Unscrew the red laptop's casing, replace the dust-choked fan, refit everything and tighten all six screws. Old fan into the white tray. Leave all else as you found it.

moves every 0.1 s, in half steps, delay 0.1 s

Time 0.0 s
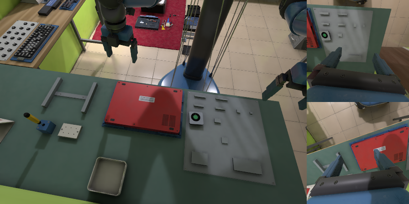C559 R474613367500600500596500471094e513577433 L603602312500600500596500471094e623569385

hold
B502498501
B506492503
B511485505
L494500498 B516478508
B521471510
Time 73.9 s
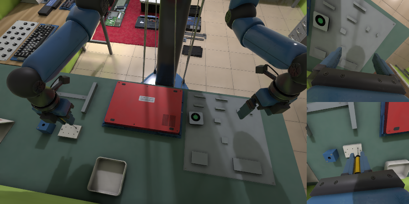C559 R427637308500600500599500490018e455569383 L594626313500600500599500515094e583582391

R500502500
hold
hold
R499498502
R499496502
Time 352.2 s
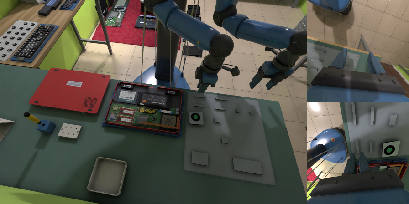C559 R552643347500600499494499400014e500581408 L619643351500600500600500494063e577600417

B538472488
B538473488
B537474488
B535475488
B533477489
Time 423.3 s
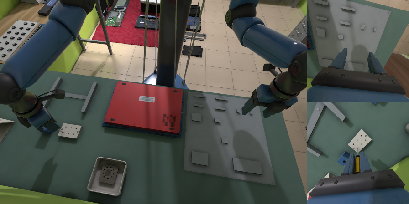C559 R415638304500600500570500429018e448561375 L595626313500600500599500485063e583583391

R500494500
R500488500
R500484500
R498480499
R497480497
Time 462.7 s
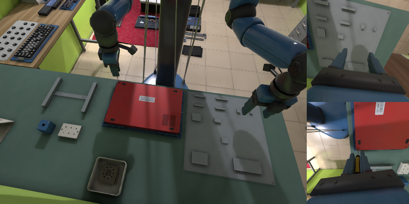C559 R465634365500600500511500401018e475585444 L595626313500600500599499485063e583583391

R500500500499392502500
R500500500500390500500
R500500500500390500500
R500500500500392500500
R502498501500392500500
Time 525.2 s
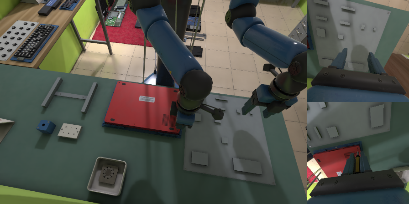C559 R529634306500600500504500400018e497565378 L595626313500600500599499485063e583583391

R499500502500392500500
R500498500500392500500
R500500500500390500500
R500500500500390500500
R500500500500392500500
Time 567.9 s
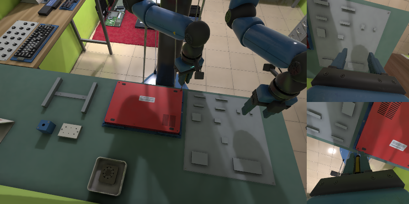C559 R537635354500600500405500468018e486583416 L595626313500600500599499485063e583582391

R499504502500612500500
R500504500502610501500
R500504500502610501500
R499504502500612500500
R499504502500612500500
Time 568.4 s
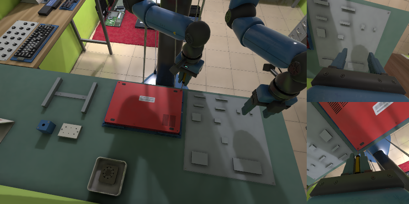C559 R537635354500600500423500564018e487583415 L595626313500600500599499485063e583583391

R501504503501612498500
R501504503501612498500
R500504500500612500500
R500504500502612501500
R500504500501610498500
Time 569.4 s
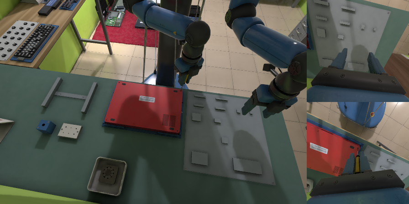C559 R537635354499600499594501535018e486583416 L595626313500600500599499485063e583583391

R499504502501612498500
R499504502500612500500
R499504502500612500500
R499504502501612498500
R499504502501612498500
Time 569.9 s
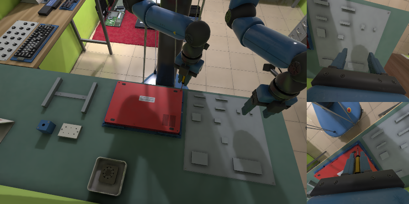C559 R537635354499600499577500436018e486583416 L595626313500600500599499485063e583583391

R502504501501610498500
R502504501501612498500
R501504503500612500500
R501504503500610500500
R501504503501604498500
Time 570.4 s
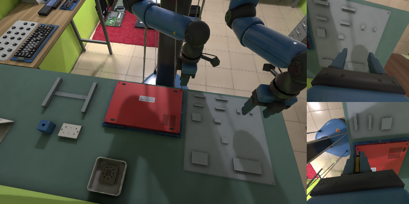C559 R537635354500600499484499401018e486583416 L595626313500600500599499485063e583583391

R499504502501566498500
hold
R500504500500506500500
hold
hold
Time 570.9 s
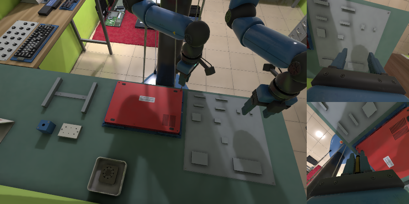C559 R537635354500600499439499421018e486583416 L595626313500600500599499485063e583583391

hold
R499498502
R499494502500494500500
R500494500500454500500
R500498500500412500500
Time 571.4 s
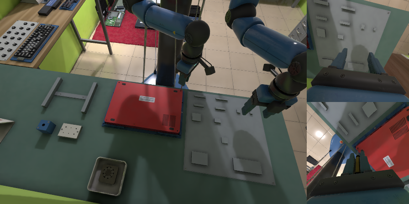C559 R537634355500600499440499420018e486584416 L595626313500600500599500485063e583583391

R500500500500396500500
R500500500502392501500
R500498500502390501500
R500498500500390500500
R500500500500390500500
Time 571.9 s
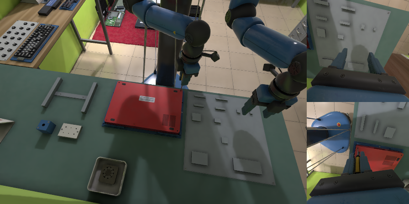C559 R537634354500600500540500408018e486583416 L595626313500600500599499485063e583583391

R500500500500392500500
R500500500500392500500
R500500500500390500500
R500500500500390500500
R500498500500392500500
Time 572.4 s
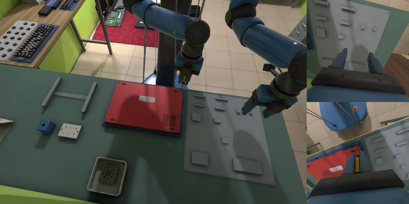C559 R537634354500600500598500478018e486583416 L595626313500600500599499485063e583583391

R502498501500392500500
R502500501500390500500
R500500500500390500500
R499500502499392502500
R499498502499392502500
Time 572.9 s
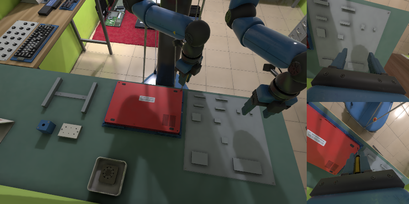C559 R537634354500600500568500573018e486583416 L595626313500600500599499485063e583583391

R500498500500390500500
R500500500500390500500
R500500500500390500500
R500500500500390500500
R500500500500392500500
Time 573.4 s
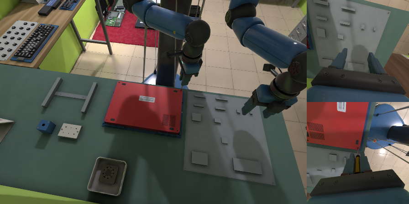C559 R537634354500600500461500592018e486583416 L595626313500600500599499485063e583583391

R499500502500392500500
R499498502500390500500
R500498500500390500500
R500500500500392500500
R500502500500392500500
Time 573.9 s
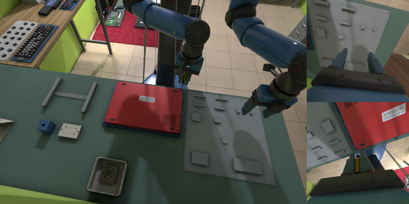C559 R537634354500600500401500513018e486583416 L595626313500600500599499485063e583583391

R500502500500398500500
R500504500500436500500
R499506502500486500500
R499504502500544500500
R499504502500588500500
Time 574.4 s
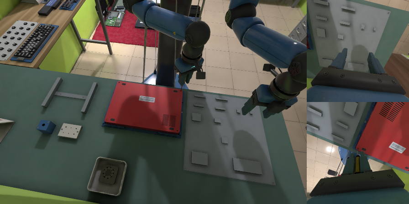C559 R537635354500600500410500457018e486583416 L595626313500600500599499485063e583582391

R499504502500606500500
R499504502500612500500
R499504502500612500500
R499504502500612500500
R500504500501612498500
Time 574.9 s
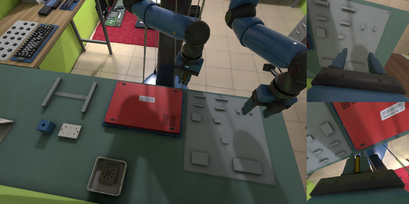C559 R537635354500600499417500556018e486584416 L595626313500600500599499485063e583583391

R500504500501612498500
R502504501501610498500
R502504501500610500500
R500504500500612500500
R500504500501612498500
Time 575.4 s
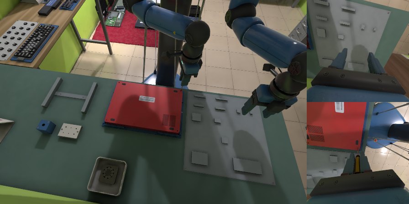C559 R537635354500600499496501600018e486583416 L595626313500600500599499485063e583583391

R500504500501612498500
R499504502501612498500
R499504502500612500500
R497504501500612500500
R497504501500612500500
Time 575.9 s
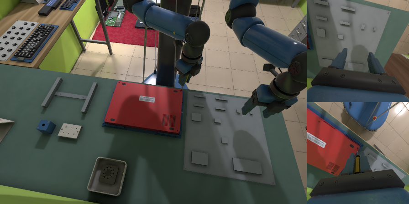C559 R537635354500600499585500553018e486583416 L595626313500600500599499485063e583583391

R497504501502612501500
R499504502502612501500
R499504502500610500500
R499504502500610500500
R497504501500610500500
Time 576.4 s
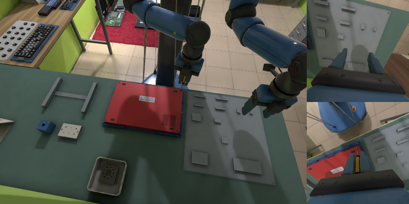C559 R537635354500600499583500445018e486583416 L595626313500600500599499485063e583583391

R497504501500612500500
R499504502500612500500
R499504502500610500500
R499504502500610500500
R499504502500610500500
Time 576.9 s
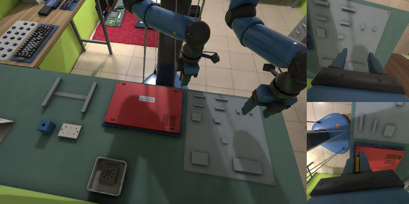C559 R537635354500600500494500400018e486583416 L595626313500600500599499485063e583583391

R499504502500602500500
R500504500500564500500
R500504500500524500500
hold
hold
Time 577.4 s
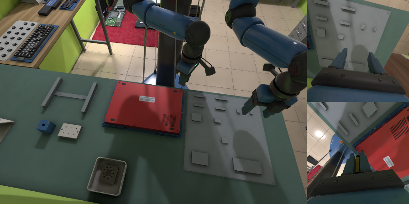C559 R537635354500600500438499421018e486583416 L595626313500600500599499485063e583583391

R498498499
R498494499500492500500
R500494500500454500500
R500498500500412500500
R500498500500394500500
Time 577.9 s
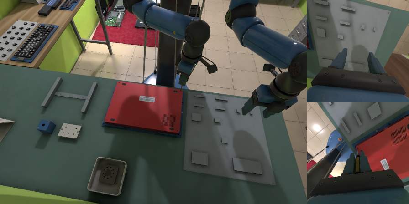C559 R537634354500600500469499405018e486583416 L595626313500600500599500485063e583583391

R500498500500392500500
R500500500500390500500
R500500500500390500500
R500500500502392501500
R500500500502392501500
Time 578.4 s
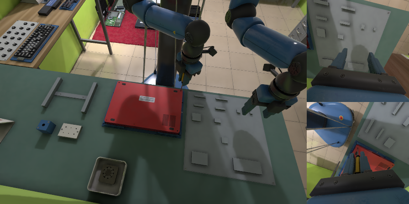C559 R537634354500600500566500425018e486583416 L595626313500600500599499485063e583583391

R500500500500390500500
R500500500500390500500
R500500500500392500500
R500500500500398500500
R499504502500436500500
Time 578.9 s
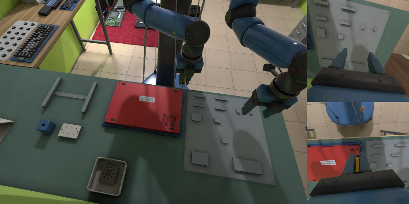C559 R537634354500600499600500509018e486583416 L595626313500600500599499485063e583583391

R499506502500486500500
R500504500500544500500
R500504500500588500500
R500504500500606500500
R499504502500612500500
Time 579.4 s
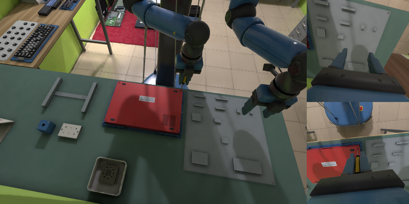C559 R537635354500600499596500473018e486583416 L595626313500600500599499485063e583583391

R499504502500612500500
R499504502500610500500
R499504502500610500500
R499504502501612498500
R497504501501612498500
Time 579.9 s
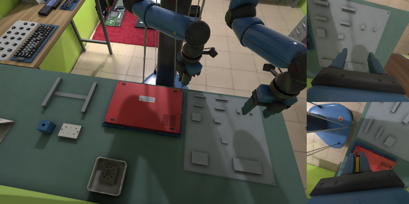C559 R537635354500600499525499403018e486583416 L595626313500600500599499485063e583583391

R497504501500612500500
R499504502502612501500
R500504500500604500500
R500504500500564500500
R499504502500524500500
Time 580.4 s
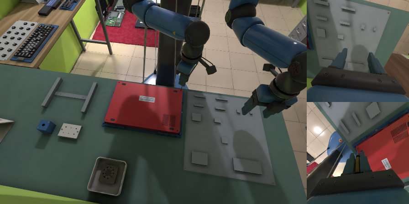C559 R537635354500600500440500420018e486583416 L595626313500600500599499485063e583583391

hold
hold
hold
R500500500
R501496498
R501490498
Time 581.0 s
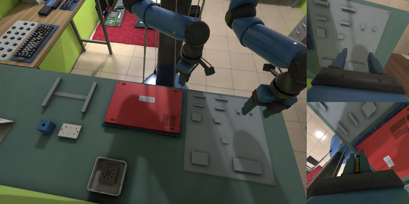C559 R537635354500600500438500421018e486584416 L595626313500600500599499485063e583583391

R496484499500496500500
R481480493500474500500
R463480485500452500500
R442488477500436500500
R429496472500428500500
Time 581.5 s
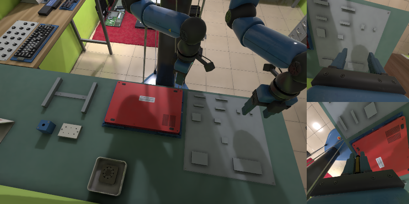C559 R529630351500600500467500406018e484584416 L595626313500600500599500485063e583583391

R426498468500424500500
R426500468499424502500
R426500470499424502500
R426498470499422502500
R424498469499422502500
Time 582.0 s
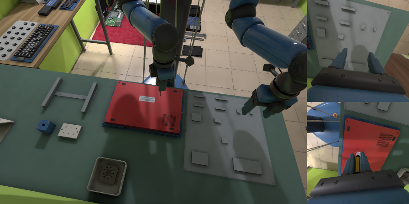C559 R511630343501600500531500405018e480584416 L595626313500600500599500485063e583583391

R425500468499424502500
R426500468500422500500
R426498468500422500500
R426500470499424502500
R424500469499424502500
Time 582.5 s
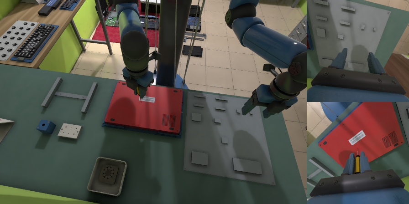C559 R488630334501600500590499456018e476584412 L595626313500600500599500485063e583583391

R426498468499422502500
R426498468499422502500
R426498468499422502500
R426500470500422500500
R424498469500424500500
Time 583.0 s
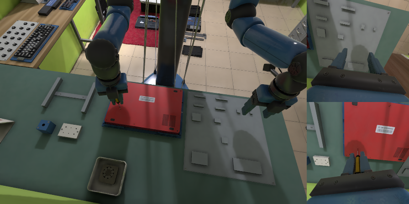C559 R467630325501600500596500529018e472582404 L595626313500600500599500485063e583583391

R424498469499424502500
R426500470499422502500
R426500468499422502500
R426498468500424500500
R426498468500424500500
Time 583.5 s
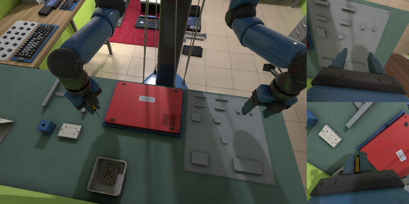C559 R449630317500600500558500582018e466578396 L595626313500600500599500485063e583583391

R426504468497422501500
R429508472497424501500
R441510476499436502500
R454510481499450502500
R474506490500472500500
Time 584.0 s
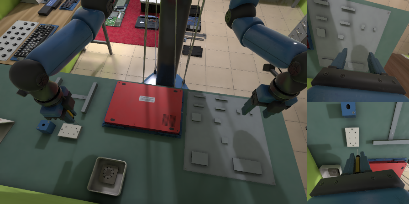C559 R430632309500600500495500600018e457572385 L595626313500600500599499485063e583583391

hold
hold
hold
hold
R498512499
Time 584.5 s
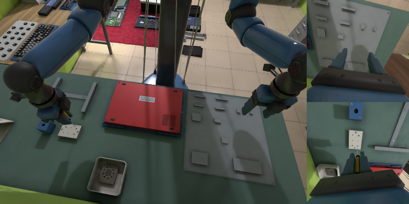C559 R428633308500600500487500599018e456570383 L595626313500600500599500485063e583583391

R494524498
R496520500
R498510499
R500506500
R500504500
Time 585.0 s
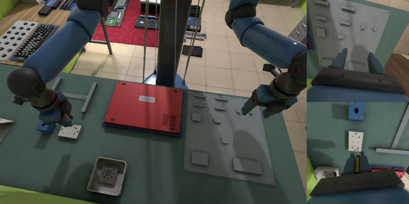C559 R427637308500600500488500599018e455569382 L595626313500600500599499485063e583583391

hold
R500502500
hold
hold
R499498502
R499494502
